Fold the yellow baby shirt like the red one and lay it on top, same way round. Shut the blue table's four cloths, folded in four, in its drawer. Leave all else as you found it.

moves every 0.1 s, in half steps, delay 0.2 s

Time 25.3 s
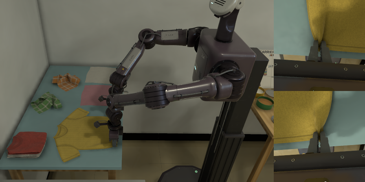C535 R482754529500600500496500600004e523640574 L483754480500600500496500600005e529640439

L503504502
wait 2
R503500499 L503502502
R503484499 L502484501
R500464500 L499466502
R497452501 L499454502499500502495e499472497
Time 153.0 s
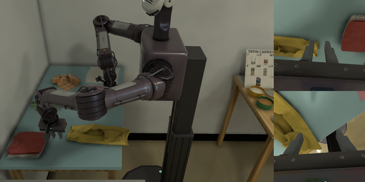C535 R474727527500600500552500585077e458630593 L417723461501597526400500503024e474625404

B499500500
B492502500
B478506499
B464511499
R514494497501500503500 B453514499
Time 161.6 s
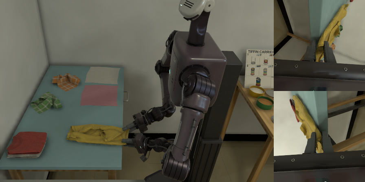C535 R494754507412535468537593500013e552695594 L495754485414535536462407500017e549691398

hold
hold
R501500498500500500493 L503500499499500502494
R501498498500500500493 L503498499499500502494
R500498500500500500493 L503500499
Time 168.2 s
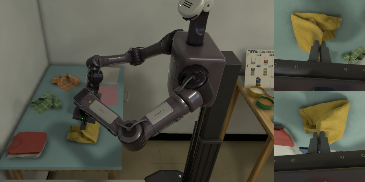C535 R440727508480592467598520498004e505671582 L441727487482592535402480503004e505662412

R484522501501500488500e476478469 L486522500498500489500
R484522501501500488500 L484522499498500489500
R484522501501502488500 L481522499501500488500
R484524501500500490500 L480524501501500488500
R483524500498500489500 L483524500498500489500
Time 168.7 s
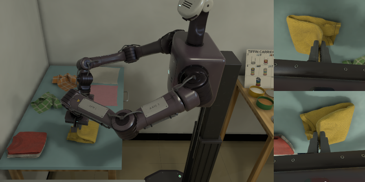C535 R434733509492594466600507497004e499666574 L435733487494594534400492503004e500660424

R484522501501500488500 L486522503498500489500
R490514500500500493500 L496522502500500490500
R497508501501500496500 L500514500500500493500
R500506500501500496500 L495500497500498500500
R500506500501500496500 L484490501499496504500
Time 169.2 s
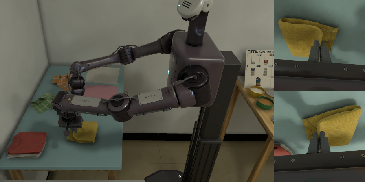C535 R429739509501594466600498497004e495661563 L430741488504594534400503503004e496654447

R501506498e490478452 L492498497e500488514
R500504500499500497500e492468448 L510506492499500494500e500484500
L522506489500502490500e498486496
hold
hold
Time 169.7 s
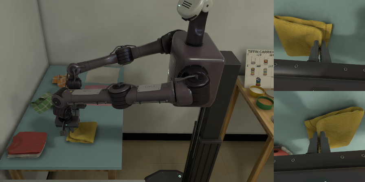C535 R427742509504594466600495497004e493657555 L427741488505594534400505503004e495650452

hold
hold
R510496500500500500510 L511498498500500500510
R507498500501500503506 L511502495499500504506
R504498501502500508516 L507500497500500510516
R504498501500502510500 L505496496500500510500
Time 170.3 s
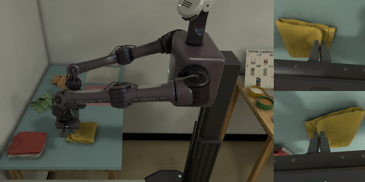C535 R427741509504594466600495498004e493658556 L427742488506594534400505503004e495650450

R504498501499502512517 L505494496500500510526
R502498501499500512500 L504496498499500512500
R502498501499500512530 L501498498501500513530
R498496499500500514500 L498496499501502516500
R494494501502500518513 L496494499499500519511
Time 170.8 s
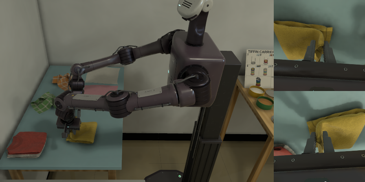C535 R427742509494594466600505497030e497664567 L426742487496594534400494503032e495651434

R493494500501500520500 L494494501501500520500
R494494501500500522510 L493494500502500521510
R494494501500500522500 L493494500501500523500
R493494500500500522503 L493494500500500522503
R488498499501500520500 L490496500500500517500
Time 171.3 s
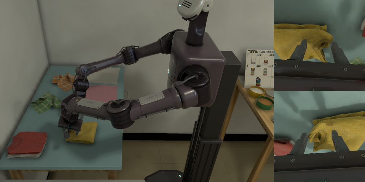C535 R424741509477591467597523497060e502668577 L424741487479591535403476503060e498653422

R486502500500500517504 L486500500501500516503
R482502502500500514500 L481502499501500516500
R482502502500500514503 L483502500501500516504
R483502500501500516500 L483502500501500516500
R484502499501500516500 L483504500500500514500
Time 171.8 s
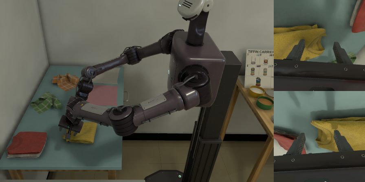C535 R419741509461586467591540497070e504671580 L419741488463586536409459503070e500655418

R484502499500500510500 L484504499499500512500
R486504503499500504500 L486504500
R484504501499500504500 L486504500501500503500
R486506500 L487504501501500503500
R487506498501500503500 L487506501501500503500
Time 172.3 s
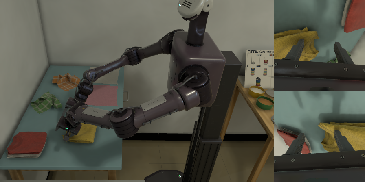C535 R414743510454582467588548497070e505671580 L414743488456582536412452503070e500657419

R487504501501500503500 L488506499501500503500
R492504502 L493506500501500503500
R498506499499500502500 L497506501
R501506498 L501506498
R502506501 L503504499
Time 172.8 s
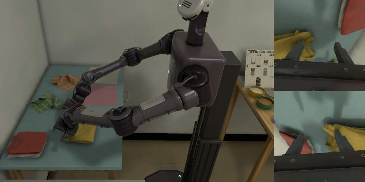C535 R411744510452582467587550497070e504672577 L410745488454581536413450503070e500658423

hold
hold
hold
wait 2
R504496501 L503496499
L504496498
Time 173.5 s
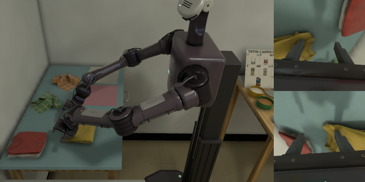C535 R411746510452581467587550497070e504672577 L410746488454581536413450503070e500659423

R504498501
hold
hold
hold
R506474499501500498500 L506474499498500499500
R507450500501500496500 L507450500499500497500e489470495
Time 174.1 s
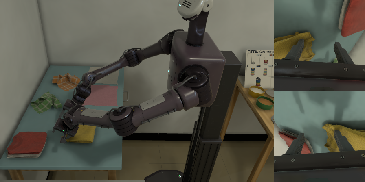C535 R411746510452581467587550497070e504672577 L410745488454581536413450503070e500659423

R507440500 L507440500501500496500
R512446504501500496500 L514446497500500493500
R526456515499500487500 L527458485499500487500
R544470528498500482500 L544470472500500483500
R554476535499500480500 L551476465499500480500
